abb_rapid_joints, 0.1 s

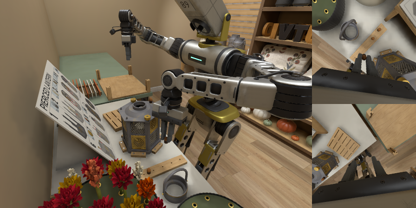R joints 127 81 -94 119 -68 114 -108, 307 -349 313, 0 0 -100, -48 -88 0, 45. L joints 100 52 -100 123 -95 86 -82, 392 199 155, 14 8 -99, 46 -89 -1, 14. Torso joints 422. Base. Camera 654 588 546, -43 -76 -48, -87 49 0
T_ROB_R: MoveAbsJ [126.8,80.7,-94.3,118.9,-67.7,114.5,-108.3], vmax, fine, tool0;
T_ROB_R: g_MoveTo 45.2;
T_ROB_L: MoveAbsJ [100.1,52.2,-100.4,122.6,-95.0,86.2,-82.4], vmax, fine, tool0;
T_ROB_L: g_MoveTo 13.7;
Set_torso [421.8];
Set_base [0.0,0.0,0.0];

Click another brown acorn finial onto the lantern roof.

T_ROB_R: MoveAbsJ [126.8,80.8,-94.3,119.0,-67.8,114.4,-108.3], vmax, fine, tool0;
T_ROB_L: MoveAbsJ [106.7,50.1,-95.9,121.5,-86.0,92.2,-82.1], vmax, fine, tool0;
T_ROB_L: g_MoveTo 0.0;
